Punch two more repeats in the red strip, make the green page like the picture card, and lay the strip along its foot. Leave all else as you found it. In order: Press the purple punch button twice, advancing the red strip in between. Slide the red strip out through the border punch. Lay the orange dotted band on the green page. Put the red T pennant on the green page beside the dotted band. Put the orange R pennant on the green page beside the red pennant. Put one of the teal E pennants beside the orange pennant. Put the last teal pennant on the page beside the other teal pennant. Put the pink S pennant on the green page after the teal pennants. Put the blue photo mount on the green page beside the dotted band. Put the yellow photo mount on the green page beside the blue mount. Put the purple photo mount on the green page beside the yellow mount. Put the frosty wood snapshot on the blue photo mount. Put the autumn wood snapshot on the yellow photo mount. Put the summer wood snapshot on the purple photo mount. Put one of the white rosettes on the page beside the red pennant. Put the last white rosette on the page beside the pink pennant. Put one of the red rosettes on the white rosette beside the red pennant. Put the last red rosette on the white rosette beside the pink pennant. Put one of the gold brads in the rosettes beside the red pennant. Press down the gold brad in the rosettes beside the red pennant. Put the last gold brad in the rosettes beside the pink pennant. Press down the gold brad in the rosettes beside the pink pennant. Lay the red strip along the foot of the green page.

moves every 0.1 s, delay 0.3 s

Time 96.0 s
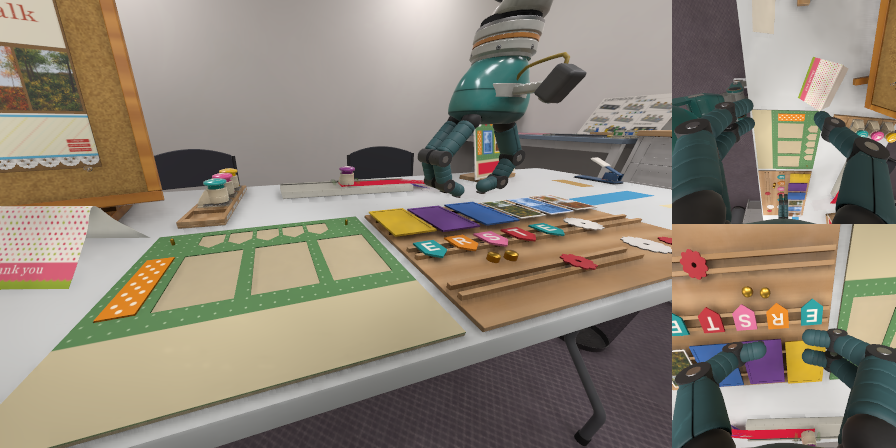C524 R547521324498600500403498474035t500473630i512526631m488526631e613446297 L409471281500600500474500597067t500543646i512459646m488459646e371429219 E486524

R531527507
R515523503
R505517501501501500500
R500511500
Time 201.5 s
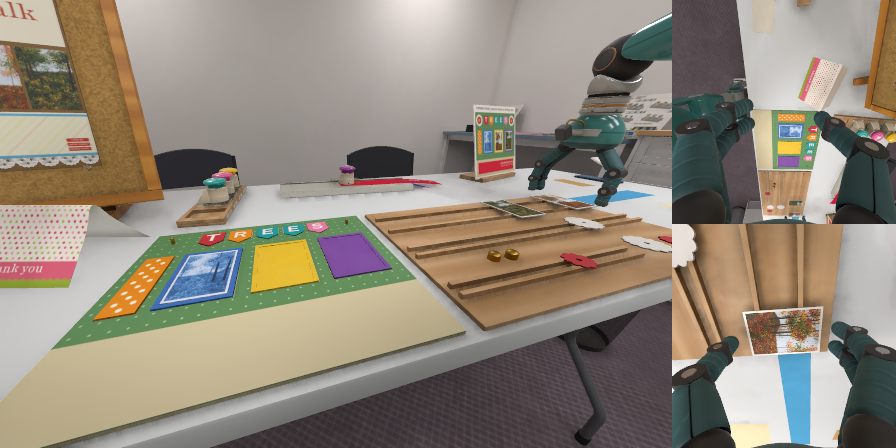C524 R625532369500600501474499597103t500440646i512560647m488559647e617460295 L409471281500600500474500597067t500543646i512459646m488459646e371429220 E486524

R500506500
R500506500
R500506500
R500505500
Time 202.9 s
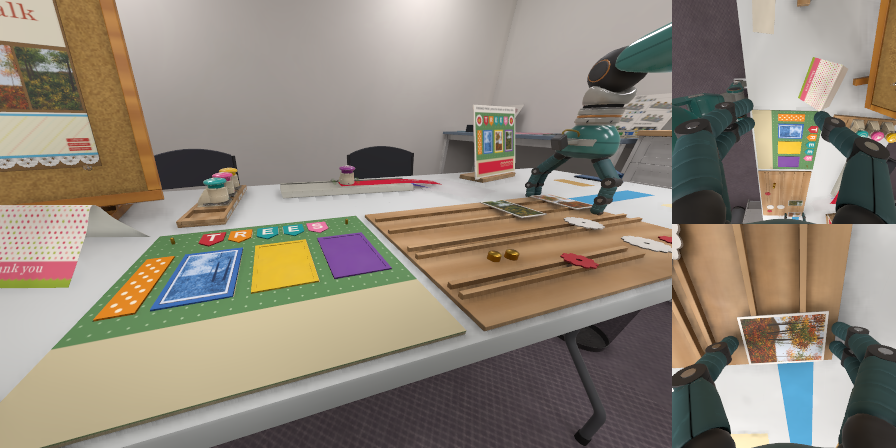C524 R625536369500600501474499597103t500439645i512560646m488560646e616462296 L409471281500600500474500597067t500543646i512459646m488459646e371429220 E486524

R500500500t500501500i500498500m500498500
Rm500498500
Ri500498500
Rt500502500i500498500m500498500
hold
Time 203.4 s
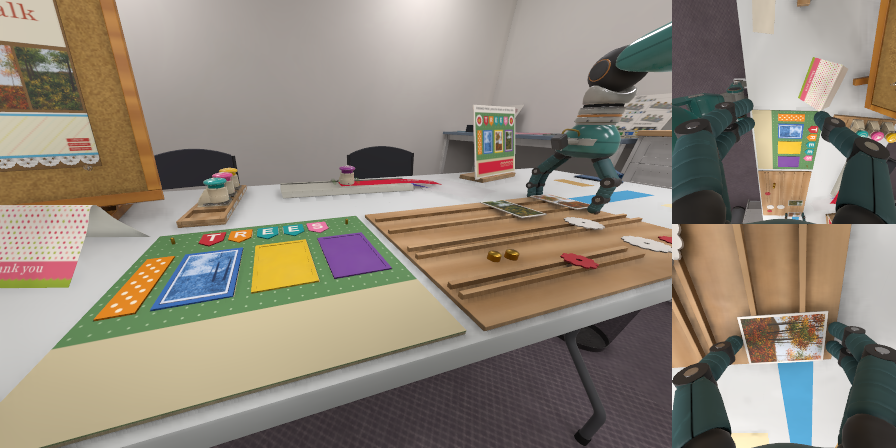C524 R625536369500600501474499597094t500444646i512555647m488555647e616462296 L409471281500600500474500597067t500543646i512459646m488459646e371429220 E486524

Rm500497500
Rt500502500i500498500
hold
R500498500i500498500m500498500
R500493500t500502500i500497500m500497500
R498486500
R492476497t500503500
R482470493
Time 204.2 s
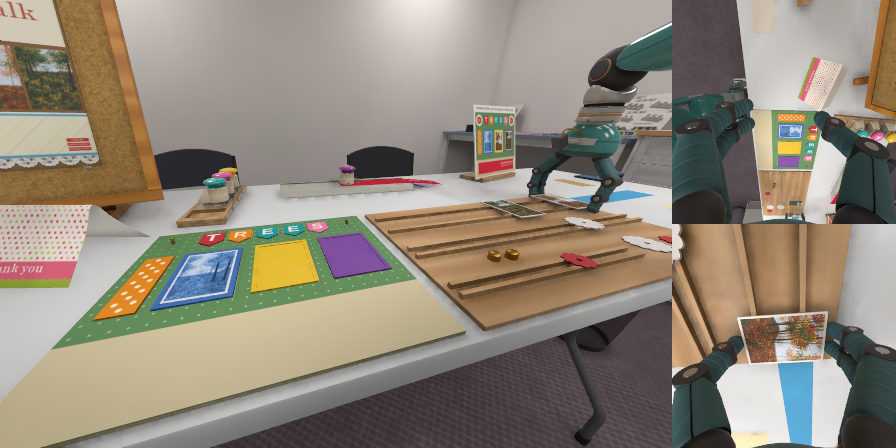C524 R625535369500600501474499597090t500446646i512553646m488553646e617462296 L409471281500600500474500597067t500543646i512459646m488459646e371429219 E486524

R466472486
R451479481
R444487478
R441495476
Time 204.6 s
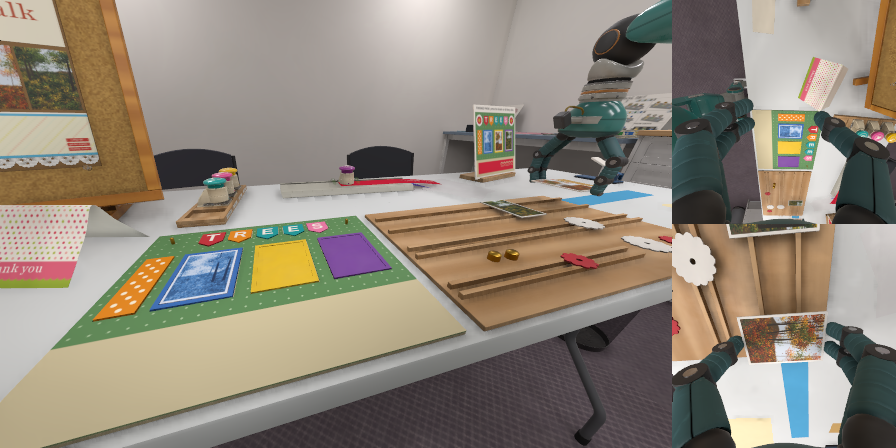C524 R619525367500600501474499597089t500446646i512552646m488553646e619457293 L409471281500600500474500597067t500543646i512459646m488459646e371429220 E486524

R439499476
R440500476e496496504
R440500476499500501500
R440500476
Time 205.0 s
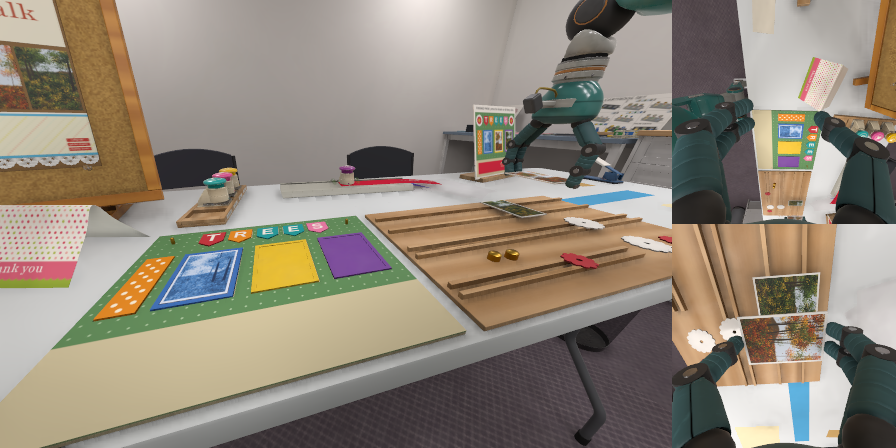C524 R595520357500600502474499597089t500446646i512552646m488553646e622451287 L409471281500600500474500597067t500543646i512459646m488459646e371429220 E486524

R440500476
R440500476
R441500477e479505523
R441500477e474505526
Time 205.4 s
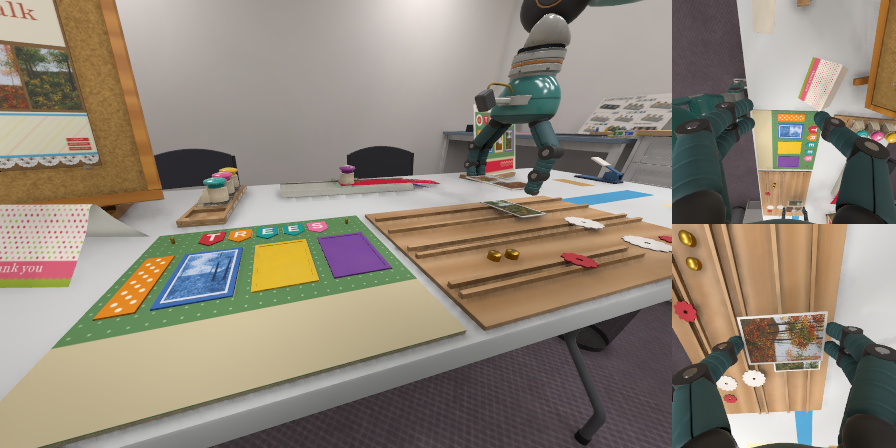C524 R569520347500600501474499597089t500446646i512552646m488553646e620451291 L409471281500600500474500597067t500543646i512459646m488459646e371429220 E486524

R441500477499500500500e469506528
R440501476e464507529
R440500476e460507528
R441500476e457506526
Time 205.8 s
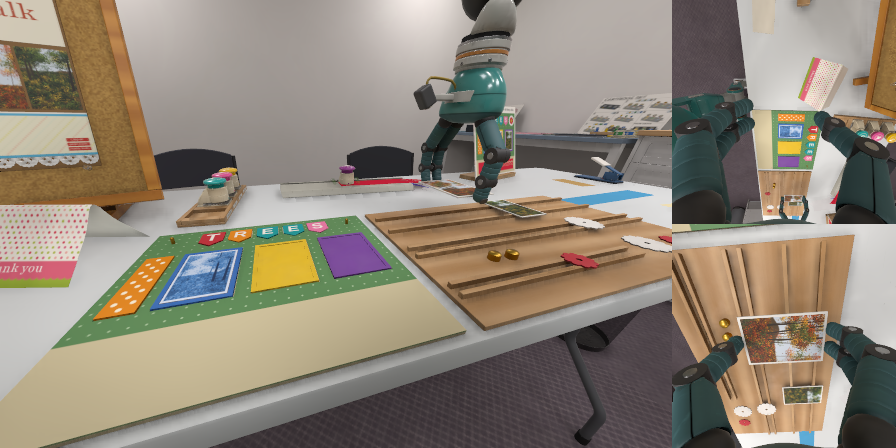C524 R543520336500600501474499597089t500446646i512552646m488553646e611453300 L409471281500600500474500597067t500543646i512459646m488459646e371429220 E486524

R441500477
R441501477
R441503477
R443508477
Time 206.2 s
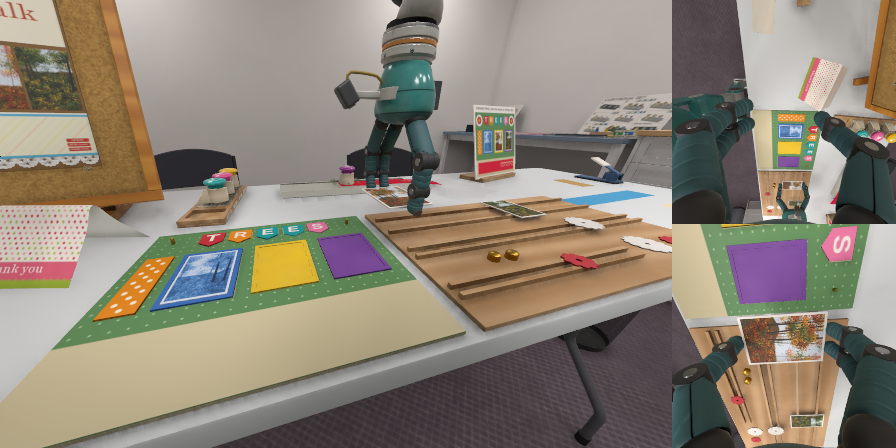C524 R517520326500600501474499597089t500446646i512552646m488553646e593456312 L409471281500600500474500597067t500543646i512459646m488459646e371429220 E486524

R450516480e449510508
R462521485
R477522491
R489520495
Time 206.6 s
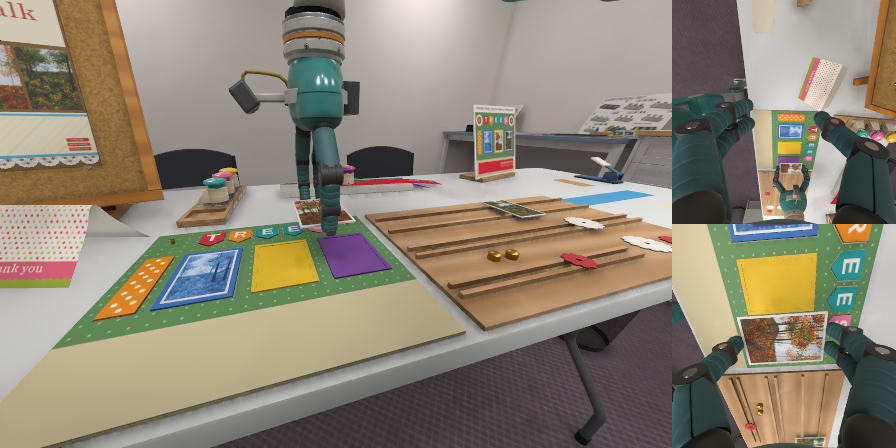C524 R492523316500600500474500597089t500446646i512552646m488553646e569460320 L409471281500600500474500597067t500543646i512459646m488459646e371429220 E486524

R495514498
R498510499
R500508500
R501505500
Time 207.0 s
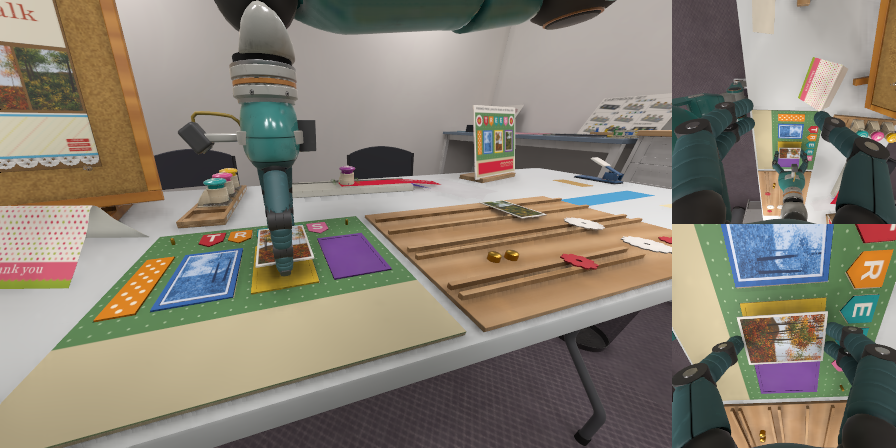C524 R483532312500600500474500597089t500446646i512552646m488553646e557466321 L409471281500600500474500597067t500543646i512459646m488459646e371429219 E486524

R500502500
R500501500
hold
hold
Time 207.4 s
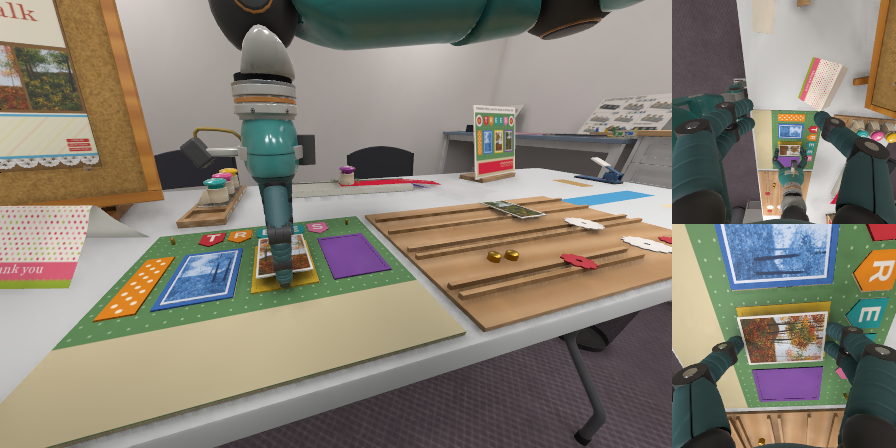C524 R483535312499600500474499597089t500446646i512552646m488553646e557468321 L409471281500600500474500597067t500543646i512459646m488459646e371429219 E486524

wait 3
R499501501
R499502501501500500500
R499503500
R500503500
